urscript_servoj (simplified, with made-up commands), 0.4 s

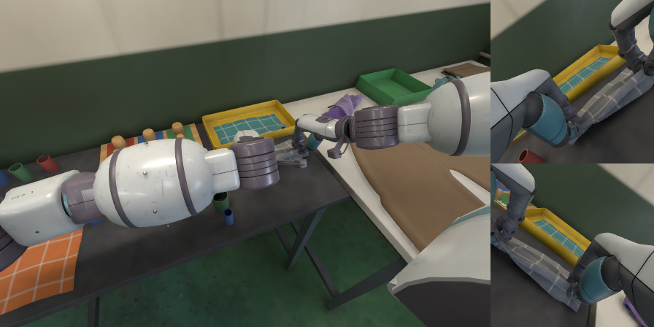R joints 77 101 -74 136 19 -36 78, 543 -442 51, 23 0 -97, 97 -1 23, 0, tips 18 52 153, 27 65 155, 5 65 155. L joints 103 8 -94 116 21 -89 87, 576 -271 49, 21 -9 -97, -91 34 -23, 0, tips 24 -45 153, 29 -63 155, 7 -54 151. Torso joints 382. Head -32 49. Camera 219 -41 529, 56 -35 -75, -52 -85 0
right: servoj([1.3460, 1.7641, -1.2897, 2.3695, 0.3380, -0.6305, 1.3540])
right: rq_move(255)
right: set_thumb([0.018, 0.052, 0.153])
right: set_index([0.027, 0.065, 0.155])
right: set_middle([0.005, 0.065, 0.155])
left: servoj([1.7968, 0.1324, -1.6349, 2.0174, 0.3652, -1.5577, 1.5250])
left: rq_move(255)
left: set_thumb([0.024, -0.045, 0.153])
left: set_index([0.029, -0.063, 0.155])
left: set_middle([0.007, -0.054, 0.151])
set_torso([0.382])
set_head([-0.5505, 0.8495])

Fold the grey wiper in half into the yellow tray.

right: servoj([1.3678, 1.7586, -1.3440, 2.3736, 0.3795, -0.6413, 1.3031])
right: set_thumb([0.025, 0.083, 0.140])
right: set_index([0.029, 0.046, 0.146])
right: set_middle([0.007, 0.053, 0.149])
left: servoj([1.7668, 0.1317, -1.6406, 2.0231, 0.3898, -1.5696, 1.5255])
left: set_thumb([0.025, -0.074, 0.141])
left: set_index([0.028, -0.041, 0.145])
left: set_middle([0.007, -0.051, 0.149])
set_torso([0.383])
